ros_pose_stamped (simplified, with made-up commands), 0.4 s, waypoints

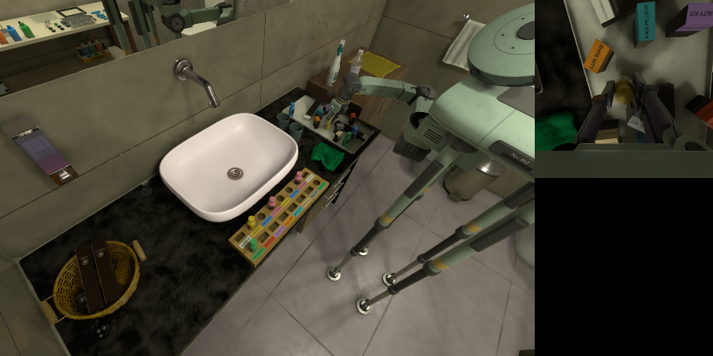R 644 -26 60, 21 1 -98, 4 -100 0, 28. Base. Camera 38 905 864, 46 -42 -78, -60 -80 7
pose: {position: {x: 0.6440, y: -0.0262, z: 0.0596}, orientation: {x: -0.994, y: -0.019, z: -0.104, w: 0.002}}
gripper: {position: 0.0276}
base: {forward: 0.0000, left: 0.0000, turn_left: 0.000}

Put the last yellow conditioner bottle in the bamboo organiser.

pose: {position: {x: 0.6426, y: -0.0229, z: 0.0868}, orientation: {x: -0.994, y: -0.019, z: -0.103, w: 0.002}}
gripper: {position: 0.0229}
base: {forward: 0.0000, left: 0.0001, turn_left: 0.000}
